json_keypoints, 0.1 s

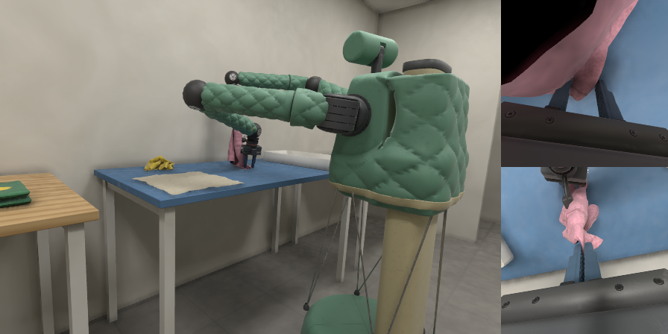R 863 56 1107, -9 0 -100, 0 100 0, 3. L 733 31 817, 20 -7 -98, -34 -94 0, 36. Base. Camera -431 1152 1040, 71 -69 -14, -69 -72 4
{"right": {"points": [873.5, 56.2, 1226.6, 862.9, 44.8, 1107.0, 862.9, 68.2, 1107.1]}, "left": {"points": [710.1, 39.7, 934.2, 724.0, 4.4, 816.9, 742.9, 57.4, 816.7]}, "base": [0.0, 0.0, 0.000]}

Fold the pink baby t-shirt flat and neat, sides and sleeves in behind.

{"right": {"points": [873.7, 56.1, 1226.5, 863.0, 46.3, 1107.0, 863.1, 66.3, 1107.0]}, "left": {"points": [710.0, 39.6, 933.8, 724.0, 4.4, 816.5, 742.9, 57.3, 816.3]}, "base": [0.2, -0.1, 0.000]}
